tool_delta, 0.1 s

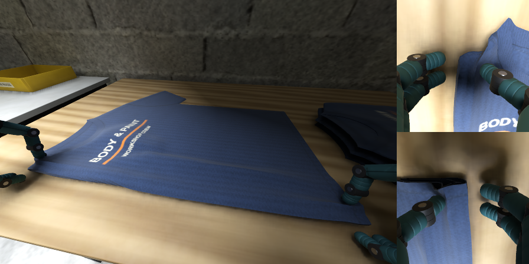R 250 225 78, 2 98 17, -15 17 -97, 37, tips 0 -28 145, 12 26 147, -12 26 146. L -366 225 178, 3 98 17, 15 -17 97, 36, tips 0 27 145, 12 -26 146, -12 -26 146. Base. Head 5 38. Camera 254, 0 61 79, 100 0 0

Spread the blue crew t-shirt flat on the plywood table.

R499504500498500500499t500500500i500501500m500500500 L499497499502501500501t500500500i500500500m500500500 E499500
